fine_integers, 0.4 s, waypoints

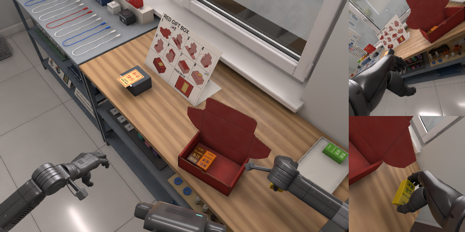R 377 -410 134, -6 -16 -99, 90 -43 1, 80, tips 15 0 125, 21 95 126, 4 95 125, -13 95 121, -27 93 107. L 417 234 171, 14 -11 -98, -78 60 -18, 65, tips 15 -7 124, 21 -86 126, 4 -86 125, -13 -87 122, -28 -90 109. Base. Camera -97 -5 1115, 62 -4 -78, -7 -100 -1
37667,-40955,13364,25668,16141,-2076,8012,1493,17,12469,2108,9516,12584,353,9542,12544,-1283,9526,12135,-2731,9324,10733,41652,23450,17087,-13445,27407,-2422,6475,1506,-671,12437,2112,-8642,12579,408,-8648,12539,-1257,-8696,12173,-2793,-8954,10898,0,0,0

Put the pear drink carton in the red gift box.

39479,-31395,13503,26951,14254,-2317,6529,1384,1924,12484,2023,8591,12688,365,8975,12540,-1278,9153,12184,-2732,9327,10731,41701,23483,17061,-13451,27413,-2427,6485,1505,-701,12435,2107,-8610,12578,413,-8627,12542,-1253,-8673,12173,-2782,-8973,10900,4,12,2
